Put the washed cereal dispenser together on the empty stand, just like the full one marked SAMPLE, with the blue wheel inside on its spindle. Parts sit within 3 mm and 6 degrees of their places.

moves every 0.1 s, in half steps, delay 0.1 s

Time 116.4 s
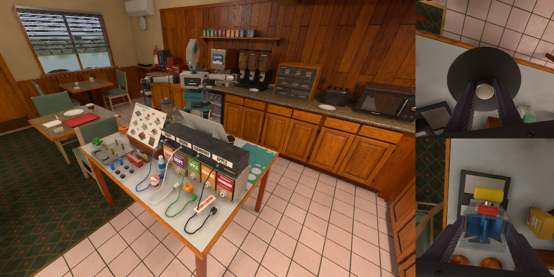C532 R335676697501599490579493439071e324620777 L490659696496598480598500479031e567601717

hold
R503500501
hold
R503504501
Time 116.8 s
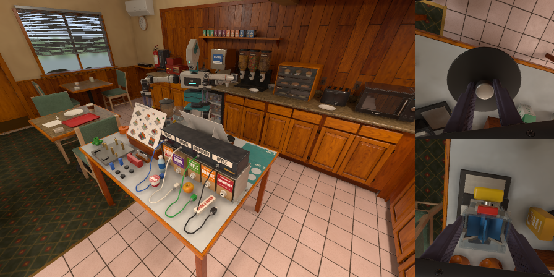C532 R335677697501599489579493439071e324620778 L490659696496598480598500479031e567601717

R503508501
R503512501
R500512500
R499506503
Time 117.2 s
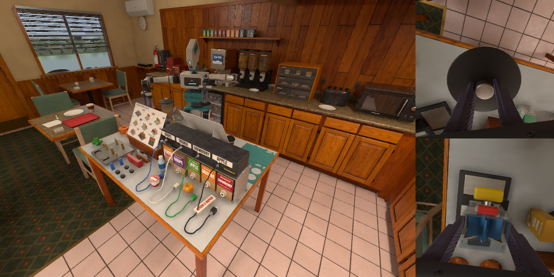C532 R336679697501599489579493439071e324621778 L490659696496598480598500479031e567601717

R500502504
R501506502506500499500
R500512496513500499500
R501520493515500500500
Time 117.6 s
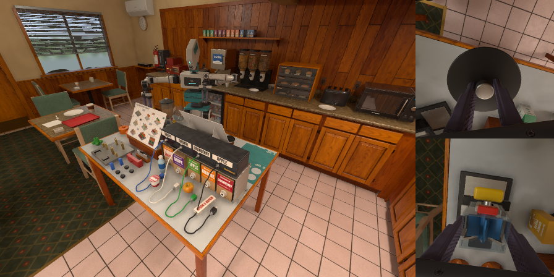C532 R335680697501600492579494439071e324621777 L490659696496598480598500479031e567601717

R502526495513500501500
R503524497
R501522497504500500500
R500512500
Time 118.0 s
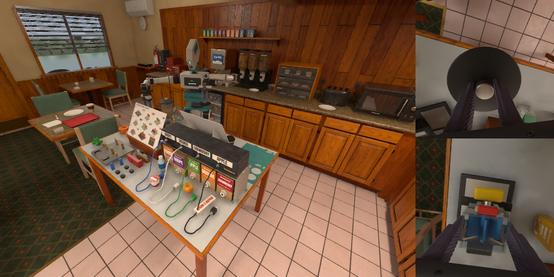C532 R335686696500600500579499439071e326622771 L490659696496598480598500479031e567601717

R500504500
hold
hold
R500500500
R500500500500500500521
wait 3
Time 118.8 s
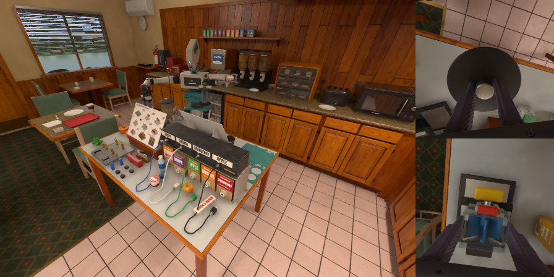C532 R335686695500600500579500439071e327623770 L490659696496598480598500479031e567601717

hold
hold
hold
hold
R500474500
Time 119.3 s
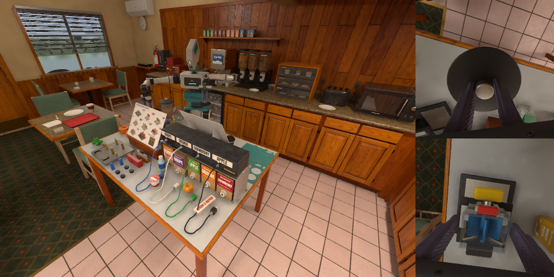C532 R335686695500600500579500439092e327623770 L490659696496598480598500479031e567601717

R503446501500500500496
R518432506
R537434515500500500488
R561456526500498500500
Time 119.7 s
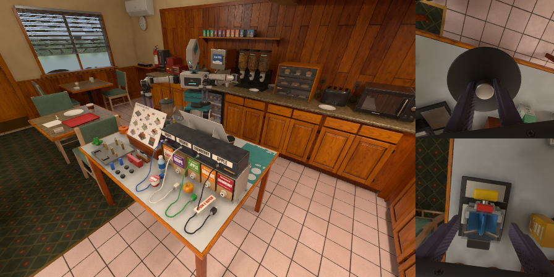C532 R338675696500600500579500439081e327620770 L490659696496598480598500479031e567601717

R581484537500498500491
R592498542e498492510
R593500541502498499491
R593500541
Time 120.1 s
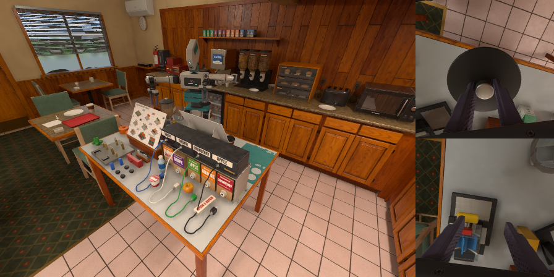C532 R356671704499600500580500439063e326618772 L490660696496598480598500479031e567601717

R595500540501498497492
R595500540
R595500540501498497491
R593500541
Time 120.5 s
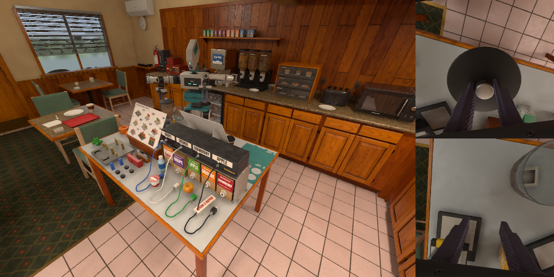C532 R376671713500600500580500440046e327617769 L490659696496598480598500479031e567601717

R593500541502498499492
R593500539
R584504534499498498500
R557520526
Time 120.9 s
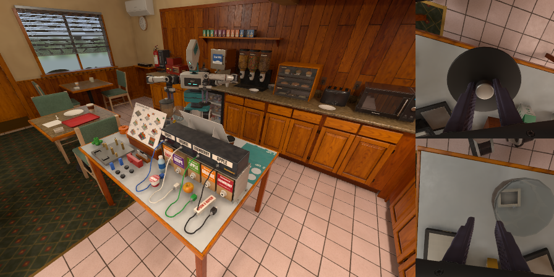C532 R396671722499600500581501441037e332616760 L490659696496598480598500479031e567601717

R528532514
R511524506
hold
hold
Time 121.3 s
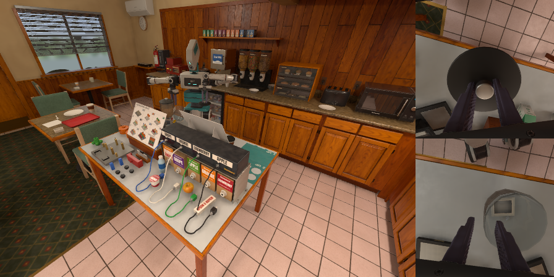C532 R402676725500600500581500442037e334618756 L490659696496598480598500479031e567601717

hold
R500522500
R500544500
R500550500
R500544500
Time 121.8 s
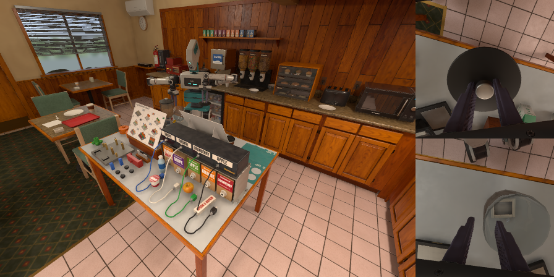C532 R402681725500600500581500442037e334620756 L490659696496598480598500479031e567601717

R500542500500500500500
R500538500
R500524500
hold
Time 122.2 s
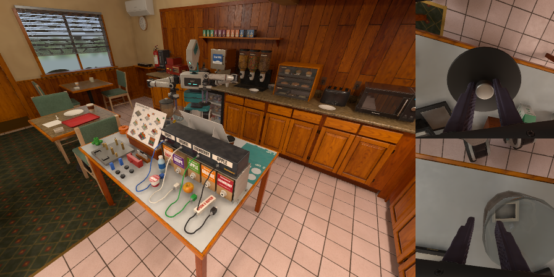C532 R402690724500600500581500442037e334625756 L490659696496598480598500479031e567601717

hold
R500498500500500500463
hold
hold
hold
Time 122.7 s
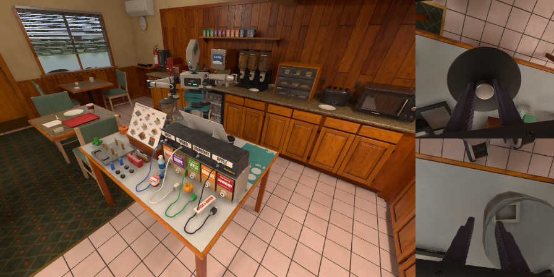C532 R402691725500600500581500442037e334625756 L490659696496598480598500479031e567601717

hold
hold
hold
hold
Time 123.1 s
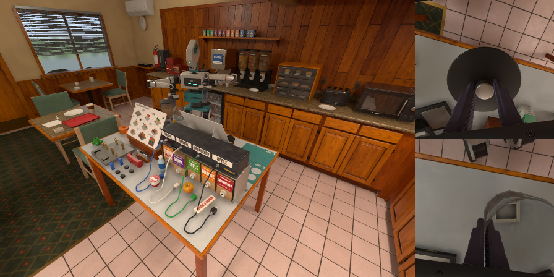C532 R402691725500600500581500442004e334625756 L490659696496598480598500479031e567601717

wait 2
R500472500
R495442498
R475422493497504499500
R453416492497506499500
